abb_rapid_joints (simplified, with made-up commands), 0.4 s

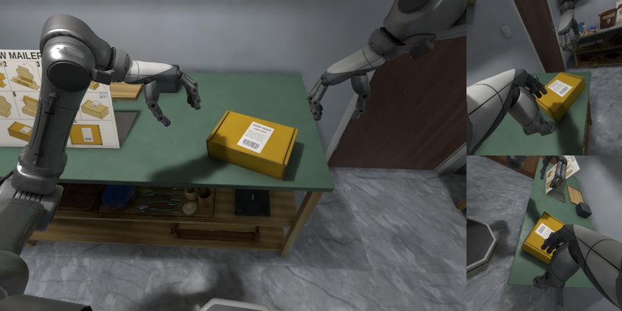R joints 114 66 -124 96 -34 50 128, 572 -183 224, -16 -17 -97, 26 94 -21, 63, tips 12 11 134, 25 91 135, 7 91 135, -11 92 131. L joints 33 41 -1 133 76 -94 22, 538 186 222, -5 -29 -96, -72 67 -17, 64, tips 12 -11 133, 25 -91 135, 6 -91 135, -12 -92 131. Torso joints 626. Base. Camera 132 9 561, 64 8 -76, 12 -99 0
T_ROB_R: MoveAbsJ [114.3,65.7,-124.0,95.6,-34.5,49.5,128.1], v10, fine, tool0;
T_ROB_R: g_MoveTo 63.4;
T_ROB_R: Set_thumb [12.1,11.1,134.1];
T_ROB_R: Set_index [25.1,90.7,135.4];
T_ROB_R: Set_middle [6.5,90.8,135.3];
T_ROB_R: Set_ring [-11.0,91.5,131.1];
T_ROB_L: MoveAbsJ [33.0,41.0,-1.4,133.1,76.3,-93.7,21.6], v10, fine, tool0;
T_ROB_L: g_MoveTo 64.1;
T_ROB_L: Set_thumb [12.1,-10.5,133.4];
T_ROB_L: Set_index [24.8,-90.8,135.3];
T_ROB_L: Set_middle [6.3,-90.9,135.0];
T_ROB_L: Set_ring [-11.7,-91.8,131.1];
Set_torso [625.9];
Set_base [0.0,0.0,0.0];

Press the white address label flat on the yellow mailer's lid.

Stop;
